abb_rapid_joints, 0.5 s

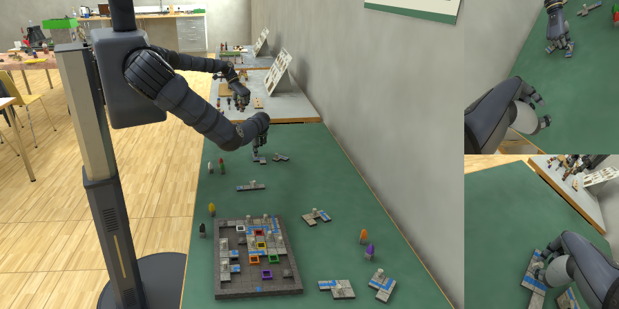R joints 42 -3 -57 53 52 -50 -32, 546 117 30, 0 0 -100, 36 93 0, 2, tips 15 34 124, 16 58 125, 6 44 73, -10 40 65, -21 39 59. L joints 62 48 -70 46 116 -69 -85, 601 399 143, 0 0 -100, -37 93 0, 8, tips 15 -30 124, 15 -64 126, 6 -43 74, -10 -40 66, -21 -39 60. Torso joints 779. Base. Camera -73 -1124 732, 33 82 -46, 92 -39 -3
T_ROB_R: MoveAbsJ [41.9,-2.7,-56.8,53.3,51.7,-49.6,-32.1], vmax, fine, tool0;
T_ROB_R: g_MoveTo 2.3;
T_ROB_R: Set_thumb [15.1,33.5,124.2];
T_ROB_R: Set_index [15.9,58.0,125.4];
T_ROB_R: Set_middle [6.1,43.6,73.2];
T_ROB_R: Set_ring [-9.7,40.5,65.0];
T_ROB_R: Set_little [-21.4,38.9,58.7];
T_ROB_L: MoveAbsJ [61.7,48.4,-69.5,45.7,116.0,-69.0,-84.8], vmax, fine, tool0;
T_ROB_L: g_MoveTo 8.1;
T_ROB_L: Set_thumb [15.3,-30.3,124.1];
T_ROB_L: Set_index [15.3,-63.6,125.7];
T_ROB_L: Set_middle [6.2,-43.4,74.2];
T_ROB_L: Set_ring [-10.0,-40.3,66.3];
T_ROB_L: Set_little [-21.5,-38.8,59.8];
Set_torso [778.9];
Set_base [0.0,0.0,0.0];

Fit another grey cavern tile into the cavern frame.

T_ROB_R: MoveAbsJ [41.3,0.0,-56.8,59.5,50.5,-52.3,-29.1], vmax, fine, tool0;
T_ROB_R: g_MoveTo 0.0;
T_ROB_R: Set_thumb [17.0,51.1,118.7];
T_ROB_R: Set_index [18.9,42.0,119.4];
T_ROB_R: Set_middle [6.2,43.8,67.4];
T_ROB_R: Set_ring [-9.6,40.4,59.2];
T_ROB_R: Set_little [-20.2,39.9,54.7];
T_ROB_L: MoveAbsJ [61.7,48.5,-69.5,46.0,115.9,-68.9,-84.7], vmax, fine, tool0;
T_ROB_L: Set_thumb [15.4,-30.2,124.1];
T_ROB_L: Set_index [15.2,-63.5,125.6];
T_ROB_L: Set_middle [6.1,-43.4,73.8];
T_ROB_L: Set_ring [-10.0,-40.4,66.3];
T_ROB_L: Set_little [-21.3,-38.7,59.9];
Set_base [0.2,0.0,0.0];
